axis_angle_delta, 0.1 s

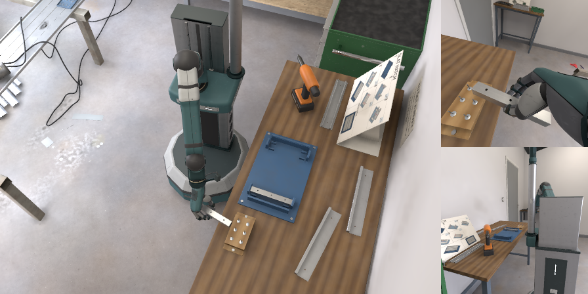R 635 264 110, -2 48 -87, 94 -29 -18, 20, tips 15 27 124, 24 61 126, 7 62 125. Base. Camera 1169 517 1542, -50 -18 -85, -29 96 -3

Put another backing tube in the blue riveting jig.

position: 0.0 0.0 0.0; gripper: 0.5; thumb: 0.3 2.3 -0.7; index: -0.2 -1.1 -0.4; middle: -0.1 -1.1 -0.5
base: -6.4 0.0 -0.2
